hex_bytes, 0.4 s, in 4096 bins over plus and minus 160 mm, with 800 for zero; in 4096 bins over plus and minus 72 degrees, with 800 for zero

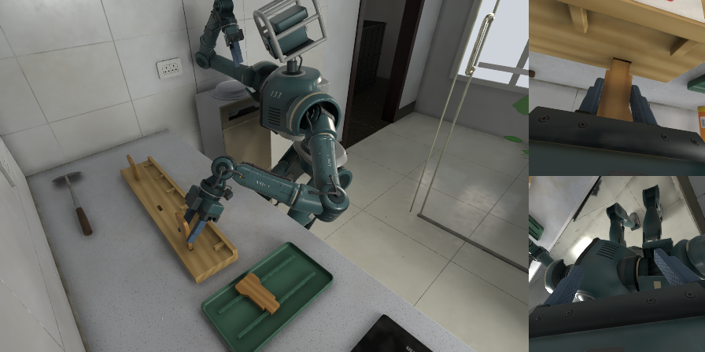R -114 319 1239, 22 91 -34, -20 38 90, 110. L -230 592 572, -53 75 -40, 62 1 -79, 41. Base. Camera 1057, -2 58 81, 100 3 0

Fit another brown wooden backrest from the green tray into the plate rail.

80080080080080080000087E8088A5800800800B71800800800
